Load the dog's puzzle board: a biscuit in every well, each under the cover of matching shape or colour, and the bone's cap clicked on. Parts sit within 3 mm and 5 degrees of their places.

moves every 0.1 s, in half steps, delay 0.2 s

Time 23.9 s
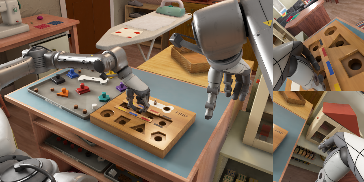C531 R552580372500600500571500570104t509490633i525612635m507613635r489613631e541558272 L504641453504600497414505550006t517465622i518433624m507453575r489456567e396604487

L447454513500504500500
L415468522500504500500
L399484525500504500500r500500501
L395494527500506500500
L397500526498506501500e398478500
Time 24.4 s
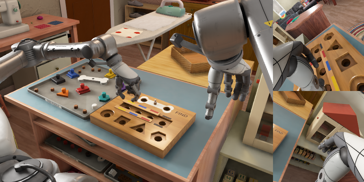C531 R552580372500600500571500570104t509490633i525612635m507613635r489613631e541558272 L491629456505600498415505552018t516473622i517425624m507453580r489456571e387597490

L397502526498506501500
L395504527
L395504527499504503500
L395506527499506503500
L397512526499506503500
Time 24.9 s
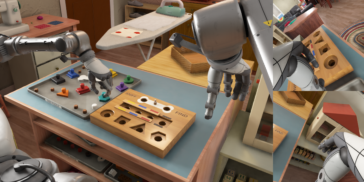C531 R552580372500600500571500570104t509490633i525612635m507613635r489613631e541558272 L464629463505600497417506556018t516473622i517425624m507453580r489456571e358592489

L400526524498506501500
L411540522
L441554514499504503500
L474560506
L494552501e501510502
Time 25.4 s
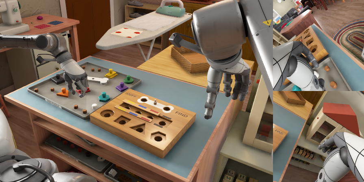C531 R552580372500600500571500570104t509490633i525612635m507613635r489613631e541558272 L439635469505600497420506559018t516473622i517425624m507453580r489456571e333584479

L497534499e504506502
L498516497
L498506497
hold
hold
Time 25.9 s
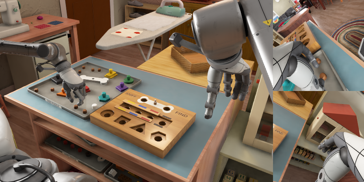C531 R552580373500600500571500570104t509490633i525612635m507613635r489613631e541558273 L437644470504600496420505560018t516473622i517425624m507453580r489456571e331586479

hold
hold
hold
L501502497
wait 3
L499510498t500496500i500504500
L499518498t501495500i501505500
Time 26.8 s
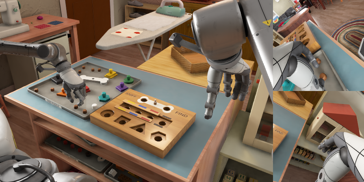C531 R552580373500600500571500570104t509490633i525612635m507613635r489613631e541558273 L437645470504600497420505560018t516473622i517425624m507453580r489456571e331587479

L499518498t501495500i501505500
L497514499t500498500
Lt500497499i500504499m500500499r500500499
Lt500498500i500501500m499500501r500501500
Li500501500r500501500
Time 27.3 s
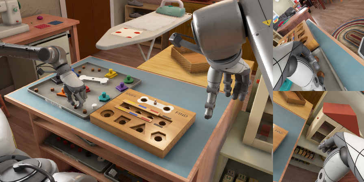C531 R552580373500600500571500570104t509490633i525612635m507613635r489613631e541558273 L437648470504600497420505560009t517468622i518431624m507453579r489456571e331588479

Lt500497499i500502499m500500499r500500498
Lt500498500i500503500m500499500r500499500
Lt501496500i501504500
Li500504501m500500501
Lt500496500i500505500m500500501
Lt500499500i500501499
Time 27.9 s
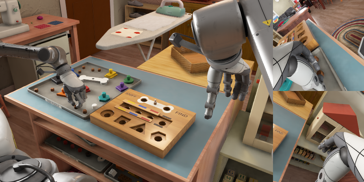C531 R552580373500600500571500570104t509490633i525612635m507613635r489613631e541558273 L437648470504600497420505560003t517463622i519435624m507453580r489456571e331588479

Lt500498499i500502498m500500498r500500498
Lt501496499i501504498m500500497r500500497
Lm500500496r500500497
L499500498t500496499m500500497r500500497
L499496498m500500497r500499497
L499488498t500496499
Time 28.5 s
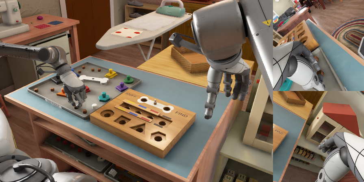C531 R552580373500600500571500570104t509490633i525612635m507613635r489613631e541558273 L437648470504600497420505560002t517463622i519436624m507453577r489456568e331588479

L499470498
L503452498
L524438490
L548434483500498500500
L574450475500496500500
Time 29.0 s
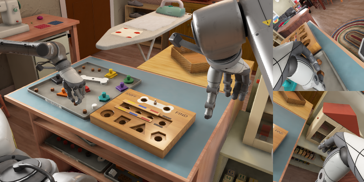C531 R552580373500600500571500570104t509490633i525612635m507613635r489613631e541558273 L438641470504600497420505560002t517463623i519436624m507453574r489455566e331586479

L591468469500496500500
L598484465499496498500e602526535
L600494464501496497500
L600500464501496497500
L600502464502496499500
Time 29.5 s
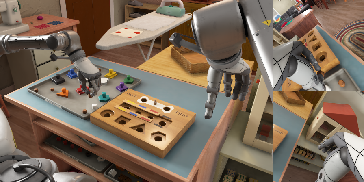C531 R552580373500600500571500570104t509490633i525612635m507613635r489613631e541558273 L458630463504600497419505558002t517463623i519436624m507453574r489455566e351590487

L600502464501496497500
L601502466501496497500
L601502466501496497500
L602504465501494497500
L600508464e605506482
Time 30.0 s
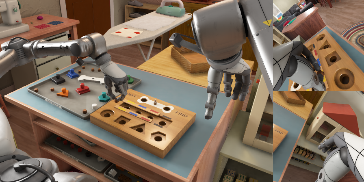C531 R552580372500600500571500570104t509490633i525612635m507613635r489613631e541558273 L485629454504600497417505555002t517462623i519436624m507453574r489455566e380596490

L595514467501496497500e596502478
L580522474501496497500
L561528481501496497500
L533530490501496497500
L511528498
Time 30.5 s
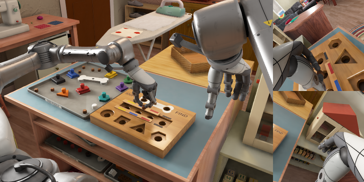C531 R552580372500600500571500570104t509490633i525612635m507613635r489613631e541558272 L512632445503600497415504552002t517462623i519436624m507453574r489455566e406598485

L500518500
hold
hold
hold
hold
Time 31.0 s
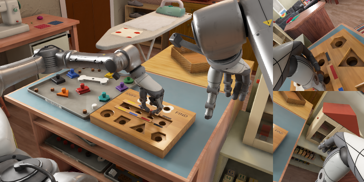C531 R552580372500600500571500570104t509490633i525612635m507613635r489613631e541558272 L517637444504600497414505551002t517462623i519436624m507453574r489455566e410602484

L496502500
L494502501
hold
hold
hold
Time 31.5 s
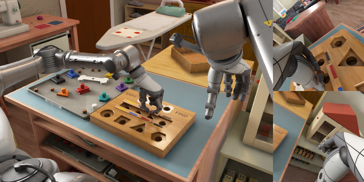C531 R552580372500600500571500570104t509490633i525612635m507613635r489613631e541558272 L516637444505600497414505551002t517462623i519436624m507453574r489455566e410602484

L496516500
L496530500
L497532502
L497524502
L497514499
L497508499
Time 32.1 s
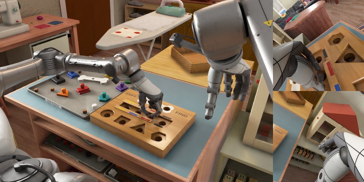C531 R552580372500600500571500570104t509490633i525612635m507613635r489613631e541558272 L516641444504600497414505551002t517462623i519436624m507453574r489455566e409604484

L497504499
hold
hold
Lt500498499i500502499
L497500499t500501500i500501500
L497496499i500499500
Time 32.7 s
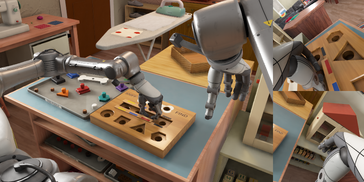C531 R552580372500600500571500570104t509490633i525612635m507613635r489613631e541558272 L516643444505600497414505551002t517462623i519436624m507453574r489455566e409606483

L498490501t500501500
L498482501t500503500i500497500m500500502r500500501
L496474500t499506500i499494500m500500504r500501503
L489456502t499508500i499491500m500500504r500501504
L479444503500502500500t499508500m500500504r500501504
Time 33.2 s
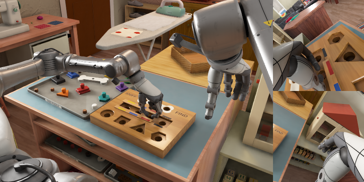C531 R552580372500600500571500570104t509490633i525612635m507613635r489613631e541558272 L516641444505600497414505551004t517464623i519435624m507453574r489455566e409604484

L447452513500506500500i499496500
L415470522500510500500
L397484526500510500500r500500501
L394494525498510501500
L397500526498510501500e401486514
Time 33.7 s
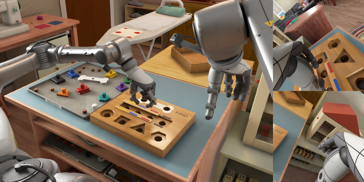C531 R552580372500600500571500570104t509490633i525612635m507613635r489613631e541558272 L506630447505600498416505554018t516473623i517426624m507453580r489456571e400598487

L395502527499512503500
L394502525499512503500
L394504525499510503500
L394508525498510501500
L397514526498512501500
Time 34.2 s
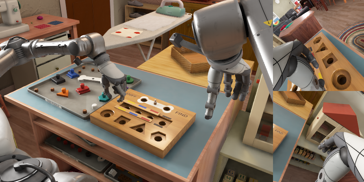C531 R552580372500600500571500570104t509490633i525612635m507613635r489613631e541558272 L478629453505600497422506562018t516474623i517426624m507453580r489456571e373595490

L400526524499512503500
L409540523499510503500
L439554515499508503500
L472562507499506503500e481514495
L494552501e498516501
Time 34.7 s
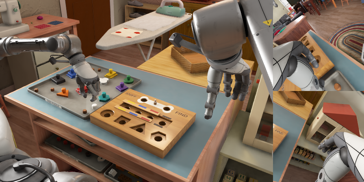C531 R552580372500600500571500570104t509490633i525612635m507613635r489613631e541558272 L452634460505600497428506569018t516474623i517426624m507453580r489456571e347592486

L499534498e505510501
L498516497
hold
hold
hold
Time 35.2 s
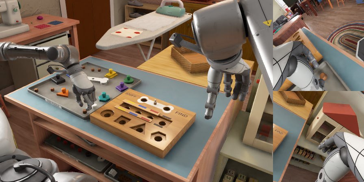C531 R552580373500600500571500570104t509490633i525612635m507613635r489613631e541558273 L448644461503600496430505571018t516474623i517426624m507453580r489456571e344595485

L500502500
hold
L499506498t501496500i501504500
L497516499t501494500i501505500
L497520499i501505500
L499516498t501495500i500505500
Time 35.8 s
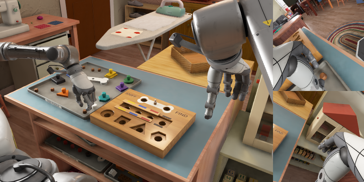C531 R552580372500600500571500570104t509490633i525612635m507613635r489613631e541558273 L448645461503600496430505571015t516472623i518428624m507453580r489456571e344595485

L499510498t500497499i500504499m500500499r500500499
Lt500498500i500501500m500500501r500501500
Lt500499500i500501500m500500501r500500501
Lt500499500r500500501
hold
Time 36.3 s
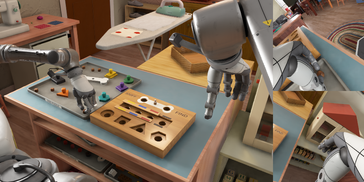C531 R552580372500600500571500570104t509490633i525612635m507613635r489613631e541558273 L448648461503600496430505571007t517466622i518433624m507453580r489457571e344597485

hold
hold
L501500497
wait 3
Lt500497500i500504500
Lt501495500i501505500
Li501505500
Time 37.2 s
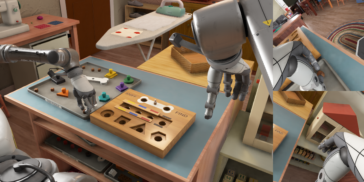C531 R552580372500600500571500570104t509490633i525612635m507613635r489613631e541558273 L449648461503600496430505571006t517465622i518433624m507453580r489457572e344597485

Lt500499500i500502499
Lt500498499i500503498m500500498r500500497
Lm500500497
Lt501496499i501504499m500500496r500500497
Lm500500497r500500497
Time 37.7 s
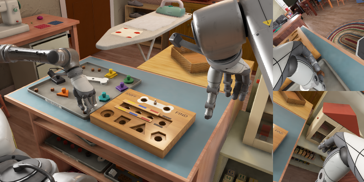C531 R552580372500600500571500570104t509490633i525612635m507613635r489613631e541558273 L449648461503600496430505571002t517463622i519437624m507453579r489457570e344597485

L497498499
L497494499m500499498r500499498
L499482498
L499462498
L513444495500498500500
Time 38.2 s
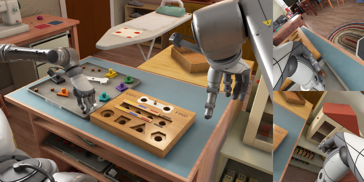C531 R552580373500600500571500570104t509490633i525612635m507613635r489613631e541558273 L448647461503600496430505571002t517463623i519437624m507453575r489456566e344596485

L536432486502494499500
L561440478500492500500
L583458472499492498500
L596478469499492498500
L601490466500492500500e609512515
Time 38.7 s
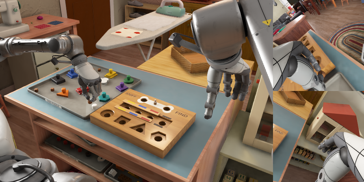C531 R552580372500600500571500570104t509490633i525612635m507613635r489613631e541558273 L458632458504600497427505568002t517463623i519437624m507452574r489456566e351592487

L602498465502492499500e607512509
L600500464501492497500e603510502
L601502463501492497500
L602502465501490497500
L602502465501490497500
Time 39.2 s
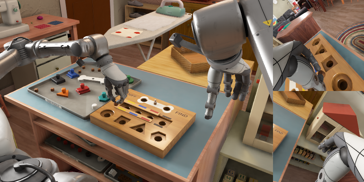C531 R552580372500600500571500570104t509490633i525612635m507613635r489613631e541558272 L486629449503600496422505562002t517463623i519437624m507452574r489456566e380596490

L601502466501492497500
L601504466501492497500
L599510467501492497500
L589518471501492497500
L572526476501490497500
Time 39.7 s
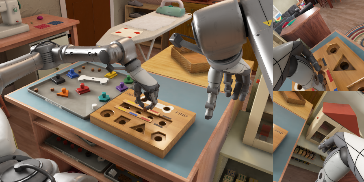C531 R552580372500600500571500570104t509490633i525612635m507613635r489613631e541558272 L514629440503600497417504556002t517463623i519437624m507452574r489456566e408598485

L546532484501492497500
L522530494
L504524500501498497500
L498512501501498497500
hold
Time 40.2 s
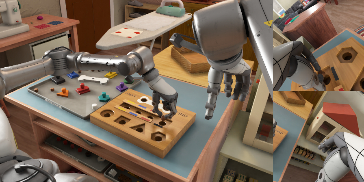C531 R552580372500600500571500570104t509490633i525612635m507613635r489613631e541558273 L528636435504600497414505551002t517463623i519437624m507452574r489456566e423601478

hold
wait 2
L497500502
hold
L497502502
hold
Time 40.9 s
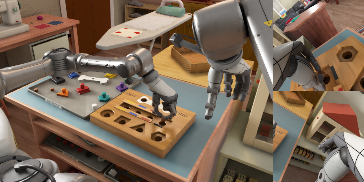C531 R552580372500600500571500570104t509490633i525612635m507613635r489613631e541558272 L528637435505600497414505551002t517463623i519437624m507452574r489456566e423602478

hold
hold
L498516501
L499530503
L499532503
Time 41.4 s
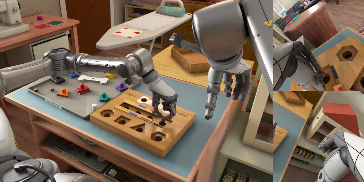C531 R552580372500600500571500570104t509490633i525612635m507613635r489613631e541558272 L528637436505600497414505551002t517463623i519437624m507452574r489456566e422602478

L498522501
L497514499e502498499
L497508499
hold
hold
